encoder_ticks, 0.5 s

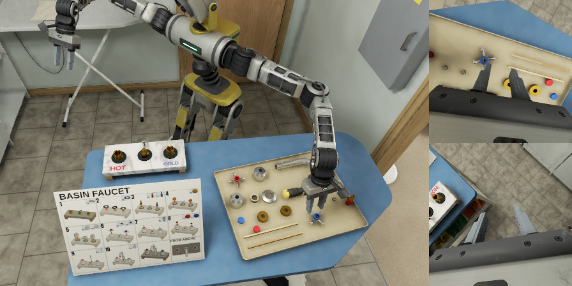R joints 139 65 -124 103 -78 70 20, 498 -318 296, 46 12 -88, 24 -97 0, 52. L joints 104 100 -104 69 -99 76 29, 286 727 121, 14 21 -97, 86 -52 1, 36. Torso joints 435. Base. Camera 922 748 1040, -52 -38 -76, -63 77 5
3625,2783,640,3215,1155,2843,2281,52,3234,3188,870,2838,920,2915,2381,36,435,0,0,2048

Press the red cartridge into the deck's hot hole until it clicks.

3624,2783,640,3215,1155,2842,2281,52,3263,3260,888,2689,919,2941,2225,30,435,0,0,2048
